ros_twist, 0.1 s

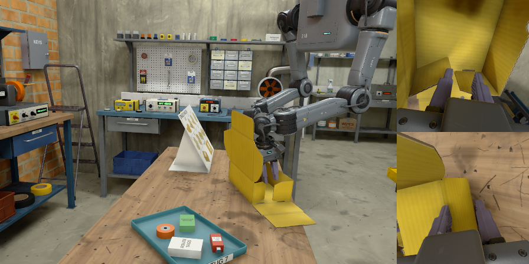R 370 -83 97, 45 38 -81, -15 -86 -49, 41. L 390 171 87, -22 4 -98, -96 15 22, 32. Base. Camera 1066 1104 482, -37 -91 -20, -93 38 3

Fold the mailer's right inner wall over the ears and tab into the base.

right_twist: {linear: {x: 0.029, y: 0.026, z: -0.073}, angular: {x: -0.63, y: 0.11, z: 0.01}}
right_gripper: {position: 0.043}
left_twist: {linear: {x: 0.000, y: 0.000, z: 0.000}, angular: {x: 0.00, y: 0.00, z: 0.00}}
left_gripper: {position: 0.033}
cmd_vel: {linear: {x: 0.000, y: 0.000}, angular: {z: 0.00}}
